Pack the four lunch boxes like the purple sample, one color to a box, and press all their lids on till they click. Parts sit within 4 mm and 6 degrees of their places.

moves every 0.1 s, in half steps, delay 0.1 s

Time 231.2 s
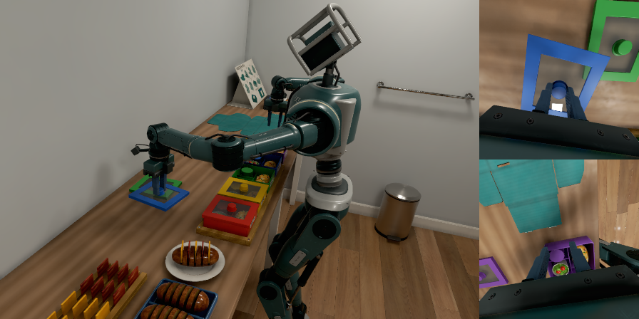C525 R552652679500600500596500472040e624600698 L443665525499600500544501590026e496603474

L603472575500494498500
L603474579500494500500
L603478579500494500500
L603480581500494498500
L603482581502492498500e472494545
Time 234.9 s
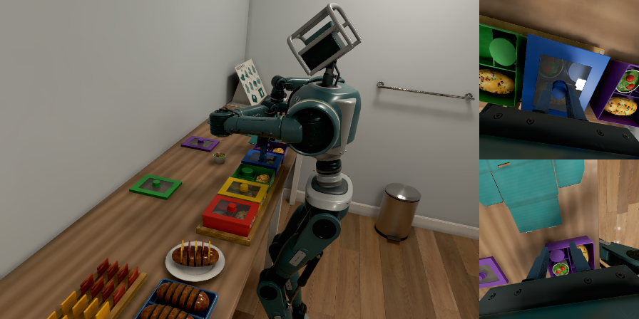C525 R552652679500600500596500472040e624600698 L536665609500600500528500596026e490607549

L500518500
L500522498
L500526498
L500528498
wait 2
L500516500
R498500502 L500506500
L500504500
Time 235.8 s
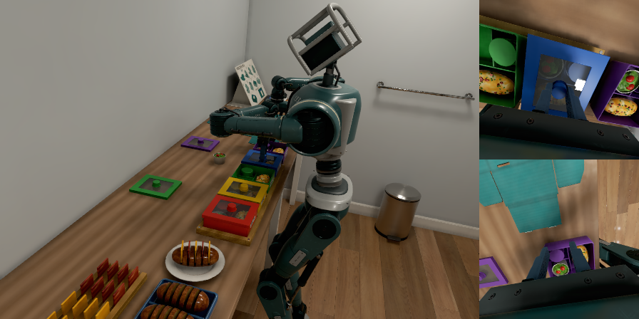C525 R553652679500600500596500472040e624600698 L536665609500600500528500596026e490608549

hold
hold
hold
L500500500
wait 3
L500500500500500500514
hold
hold
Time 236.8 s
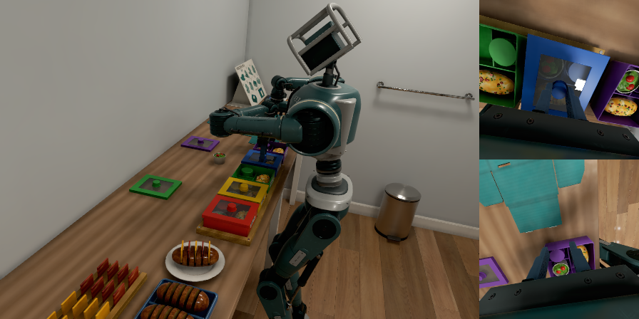C525 R552652679500600500596500472040e624600698 L536665609500600500528500596028e490607549

hold
hold
L500484500
L498462500
L473454510500518500500
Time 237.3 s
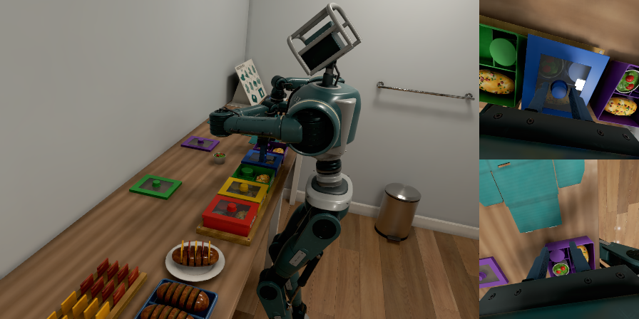C525 R552652679500600500596500472040e624600698 L536665609500600500528500596040e490607549

L441462523498542500500
L408478536498560500500
L391498543500570500500
L385516544502576500500
L385528544500576500500
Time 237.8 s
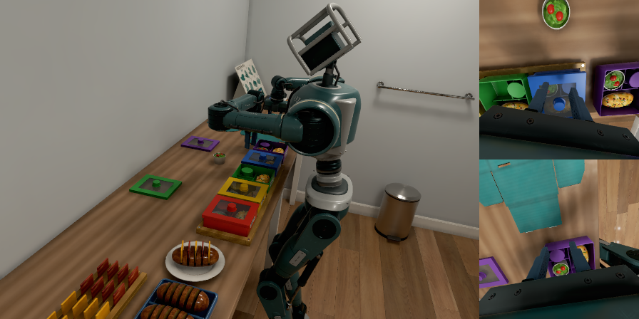C525 R552652679500600500596500472040e624600698 L521656615500600500558500581040e488601547

L399538540500570500500
L418540535502560502500
L445534523502542502500
L468526513500526502500
L485516506500514502500
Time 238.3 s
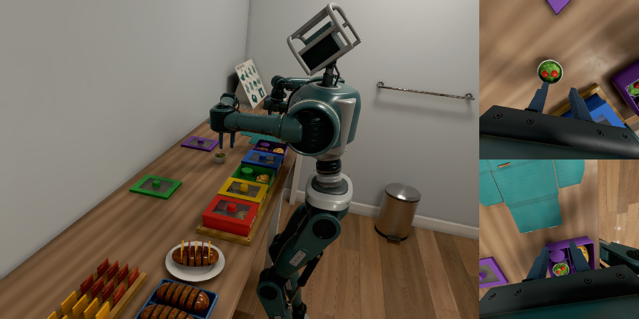C525 R552652679500600500596500472040e624600698 L495664625501600500594499533040e490604551

hold
hold
L500500500
hold
hold
L492504503500500500525
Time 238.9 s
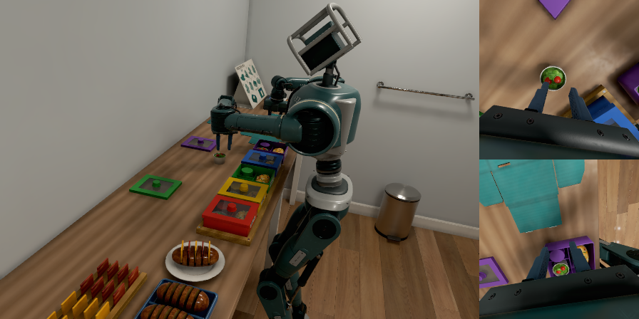C525 R552652679500600500596500472040e624600698 L492667627500600500597500524040e491605551

L485506506
L483510507
L484512504
L488516504
L492518501
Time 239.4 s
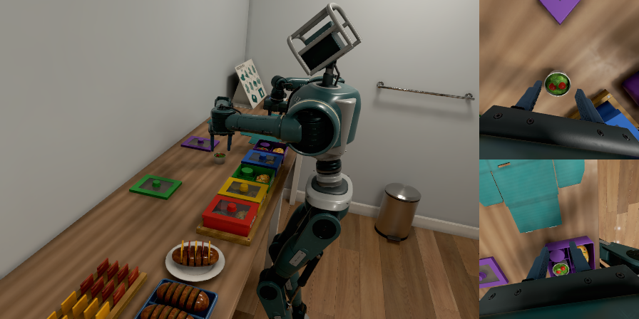C525 R552652679500600500596500472040e624600698 L489668628500600500597500524065e491606553

L498524500
L500530500
L500524500
L500514500
hold
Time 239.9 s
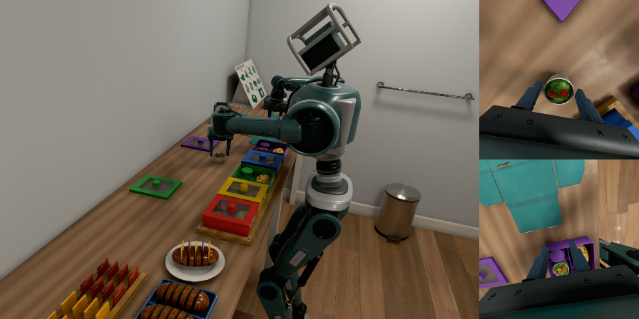C525 R552652679500600500596500472040e624600698 L488675628500600500597500524065e492609553

L500502500
hold
hold
L500500500500500500488
hold
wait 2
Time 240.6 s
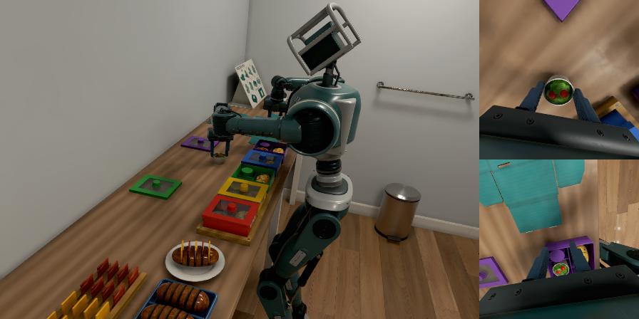C525 R552652679500600500596500472040e624600698 L488675628500600500597500524057e492609553

L500492498
L503478495500504500500
L511462476500518500500
L524448448500540500500
L537442422500556500500
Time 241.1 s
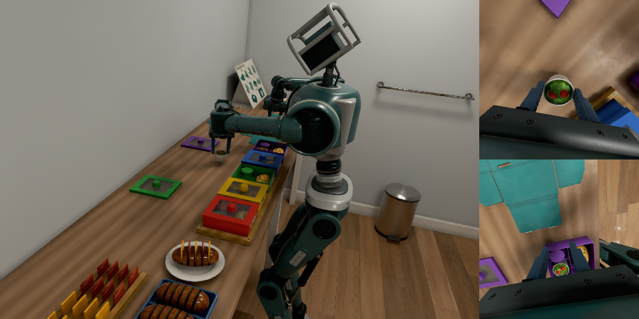C525 R552652679500600500596500472040e624600698 L489670624500600500599500515056e491607551

L546446404498566500500
L549454397498570498500
L549460395498572498500
L550466391498572498500
L550474391498568500500
